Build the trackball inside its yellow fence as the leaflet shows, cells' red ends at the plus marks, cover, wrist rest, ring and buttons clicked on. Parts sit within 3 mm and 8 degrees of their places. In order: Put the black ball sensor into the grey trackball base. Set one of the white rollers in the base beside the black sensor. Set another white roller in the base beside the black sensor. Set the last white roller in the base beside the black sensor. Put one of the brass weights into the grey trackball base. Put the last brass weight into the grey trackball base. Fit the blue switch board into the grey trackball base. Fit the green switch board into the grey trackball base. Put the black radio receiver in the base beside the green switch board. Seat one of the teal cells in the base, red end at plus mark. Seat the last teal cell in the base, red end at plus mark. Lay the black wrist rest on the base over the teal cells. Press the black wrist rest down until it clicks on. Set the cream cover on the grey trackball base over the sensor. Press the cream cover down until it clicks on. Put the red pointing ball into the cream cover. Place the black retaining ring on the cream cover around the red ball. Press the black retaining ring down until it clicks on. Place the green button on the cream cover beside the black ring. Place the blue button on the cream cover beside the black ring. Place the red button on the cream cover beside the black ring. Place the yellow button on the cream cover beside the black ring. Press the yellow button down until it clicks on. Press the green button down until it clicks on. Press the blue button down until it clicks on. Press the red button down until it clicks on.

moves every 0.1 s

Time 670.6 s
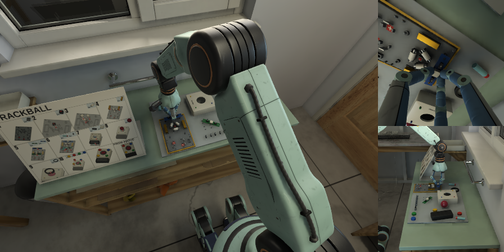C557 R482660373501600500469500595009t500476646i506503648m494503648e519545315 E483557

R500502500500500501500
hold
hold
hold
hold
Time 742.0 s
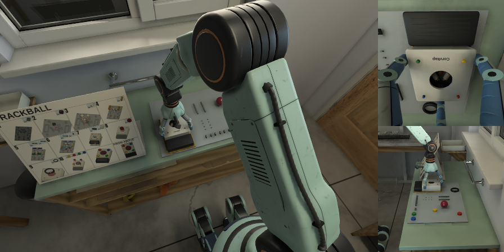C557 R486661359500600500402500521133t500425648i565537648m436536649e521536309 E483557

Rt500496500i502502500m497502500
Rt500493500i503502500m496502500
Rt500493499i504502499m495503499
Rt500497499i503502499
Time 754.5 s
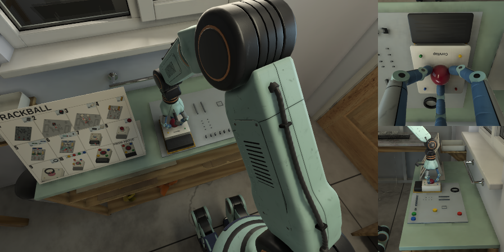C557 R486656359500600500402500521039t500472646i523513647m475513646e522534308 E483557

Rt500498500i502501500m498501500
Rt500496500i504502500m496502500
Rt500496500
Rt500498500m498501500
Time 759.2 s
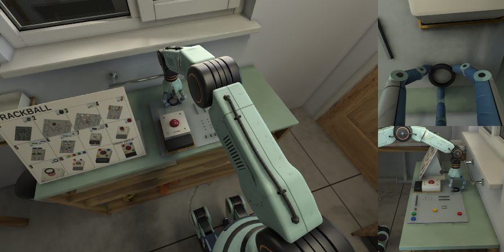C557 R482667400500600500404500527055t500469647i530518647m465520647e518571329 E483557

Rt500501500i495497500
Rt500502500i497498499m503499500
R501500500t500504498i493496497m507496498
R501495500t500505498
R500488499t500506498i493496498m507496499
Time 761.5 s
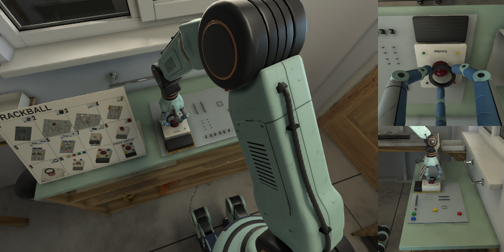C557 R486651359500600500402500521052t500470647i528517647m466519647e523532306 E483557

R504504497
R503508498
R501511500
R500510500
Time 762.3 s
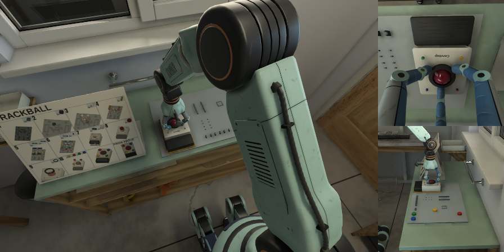C557 R487656359500600500402500521052t500470647i528517647m466519647e522534307 E483557

Rt500504499i495498499m505498499
Rt500501500i498499500m502499500
Rt500499500i501500500m499501500
Rt500497500i503501500m497502500
Rt500495500i504502500m495503500
Rt500490500i506503500m495503500
Rt500492500i504502500m499501500
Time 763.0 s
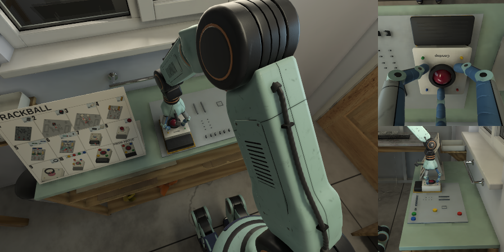C557 R487656359500600500402500521065t500462647i533519647m461522647e522534307 E483557

Rt500495500m503498500
R500499500m504498500
R500494500
R500489500
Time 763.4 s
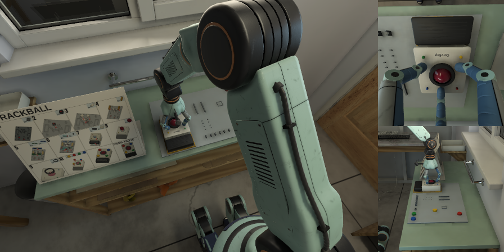C557 R487654359500600500402500521065t500460647i535520647m464521647e523533307 E483557

R500491500
hold
hold
hold
Rt500516500i487492500m514492500
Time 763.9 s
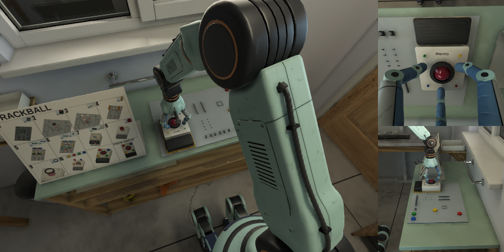C557 R487653359500600500402500521065t500460647i535520647m465520647e523532306 E483557

hold
hold
hold
hold
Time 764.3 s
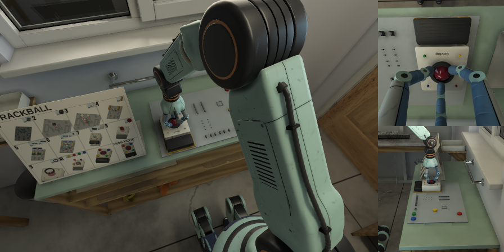C557 R487653359500600500402500521035t500475647i522512647m478513647e523532306 E483557

hold
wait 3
R498501502
R496502504
R497503503
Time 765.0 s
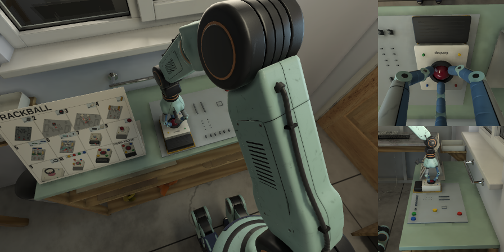C557 R486653359500600500402500521033t500476647i522512647m478512647e523533307 E483557

R499505501
R500507500
R501511500i499501500
R501515500t500499500i499502500
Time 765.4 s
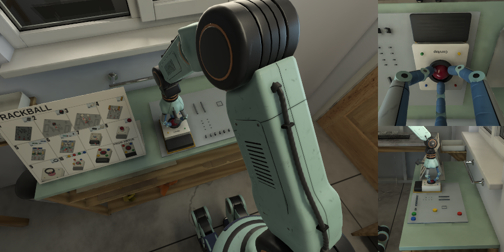C557 R486654360500600501402500521033t500476647i522512646m479512646e522534308 E483557

R500518499t500499500i498503500
Ri497503501m500501501
R501517500t500499501m500501502
Ri496504503
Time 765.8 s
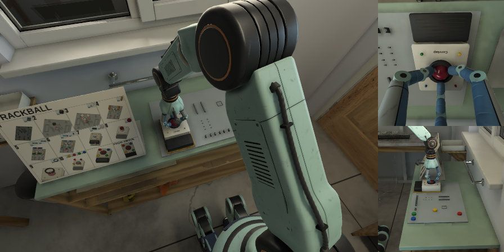C557 R485655361500600501402500521034t500475646i522512646m479512646e522534308 E483557

hold
R501515500
R501504500t500500501i499501501m500501501
R501493500i499502501
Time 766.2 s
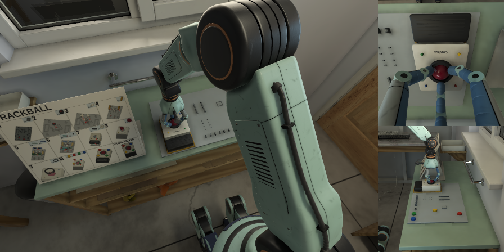C557 R486654360500600500402500521034t500475647i521512647m478512647e522533307 E483557

R500491500i499502500
Ri500500499
hold
hold
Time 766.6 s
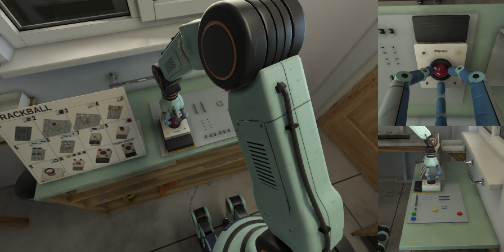C557 R486652360500600500402500521033t500475647i521513646m478513647e523532306 E483557

Ri501500500
Rt500492502i508504503m493504502
Rt500473505i524513505m477513505
Rt500459503i539522503m461522502
Rt500454498i542524498m458524498
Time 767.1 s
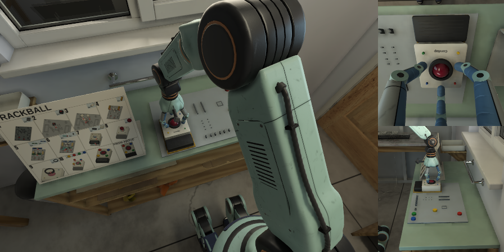C557 R486652360500600500402500521064t500459651i534520651m466520651e523532306 E483557

Rt500468495i530517495m470517495
Rt500482495
hold
hold
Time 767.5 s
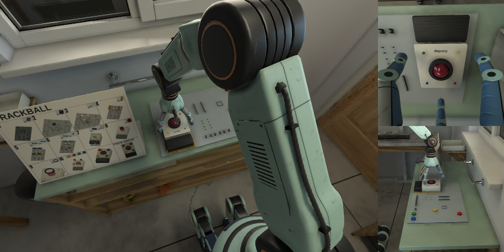C557 R486652360500600500402500521142t500420647i570540647m430540648e523532306 E483557

Rt500499500
Rt500506500i496498499m503498499
Rt500518504i487493503m512493503
Rt500528506i474485506m525485506
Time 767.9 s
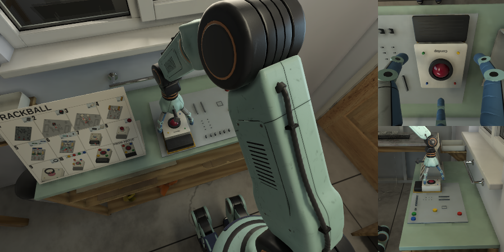C557 R486652360500600500402500521136t500425648i566538647m434538648e523532306 E483557

Rt500528504i473484504m527485504
Rt500521501i478487501m522488501
Rt500513498i486492498m514492498
Rt500511497i490494497m511494497
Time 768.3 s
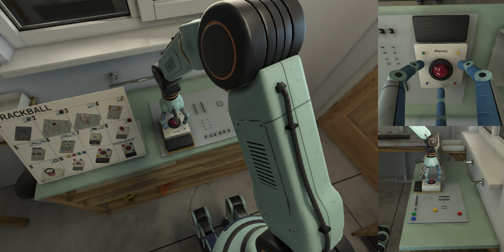C557 R486652360500600500402500521074t500454651i538522651m461523651e523532306 E483557

Rt500512496i491495496m510494496
hold
Rt500505498
hold
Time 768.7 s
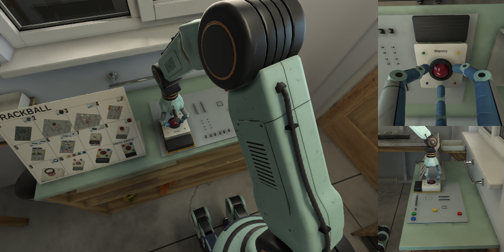C557 R486652360500600500402500521053t500466647i530517647m470517647e523532306 E483557

hold
R508498500t500497493i498499486m502499486
R519497501500501500500t500501489
R535498501500502500500t500502487i498499488m501499488
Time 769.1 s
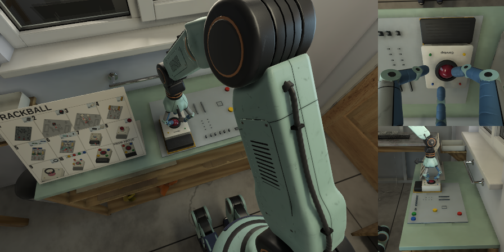C557 R490651360500600500402500522048t500466641i526515637m474515637e525531306 E483557

R548500501500503500500t500507492i501500496
R556504501500504500500t500505496i498499499m502499499
R560507502500505500500t500503499i499499499m501499499
R561509502500505500500t500501502i488493494m512493494
